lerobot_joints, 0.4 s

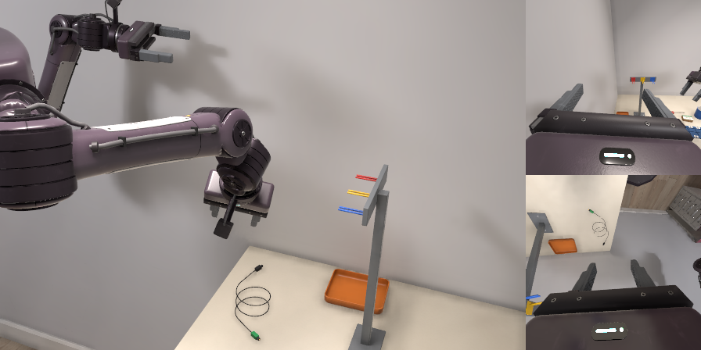R joints 31 110 -37 122 -47 35 -103, 395 -322 417, 22 54 -81, -76 61 20, 63. L joints 21 23 13 138 -72 -20 -114, 485 99 618, 71 -70 -7, -70 -69 -17, 110. Torso joints 901. Camera -39 -1101 987, 47 74 -48, 85 -53 0
{"right_j1.pos": 31.3, "right_j2.pos": 110.2, "right_j3.pos": -37.3, "right_j4.pos": 122.4, "right_j5.pos": -46.7, "right_j6.pos": 35.3, "right_j7.pos": -102.6, "right_grip.pos": 57, "left_j1.pos": 21.3, "left_j2.pos": 23.5, "left_j3.pos": 13.2, "left_j4.pos": 138.1, "left_j5.pos": -72.5, "left_j6.pos": -20.1, "left_j7.pos": -113.7, "left_grip.pos": 100, "t1.pos": 901.3}

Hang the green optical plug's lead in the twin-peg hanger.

{"right_j1.pos": 18.5, "right_j2.pos": 89.7, "right_j3.pos": -29.9, "right_j4.pos": 107.3, "right_j5.pos": -56.2, "right_j6.pos": 28.8, "right_j7.pos": -127.5, "right_grip.pos": 46, "left_j1.pos": 21.2, "left_j2.pos": 23.5, "left_j3.pos": 13.3, "left_j4.pos": 138.2, "left_j5.pos": -72.5, "left_j6.pos": -20.1, "left_j7.pos": -113.7, "left_grip.pos": 100, "t1.pos": 901.3}
